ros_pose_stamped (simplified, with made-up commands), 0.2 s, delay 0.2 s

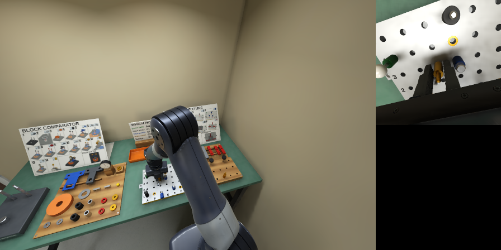R 440 193 12, -1 0 -100, 1 -100 0, 21. Base. Camera 25 132 706, 76 -20 -61, -25 -97 0
pose: {position: {x: 0.4399, y: 0.1933, z: 0.0122}, orientation: {x: -1.000, y: -0.003, z: 0.003, w: 0.000}}
gripper: {position: 0.0209}
base: {forward: 0.0000, left: 0.0000, turn_left: 0.000}

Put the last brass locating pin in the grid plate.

pose: {position: {x: 0.4393, y: 0.1930, z: 0.0307}, orientation: {x: -1.000, y: -0.003, z: 0.002, w: 0.000}}
gripper: {position: 0.0208}
base: {forward: 0.0002, left: 0.0000, turn_left: 0.000}
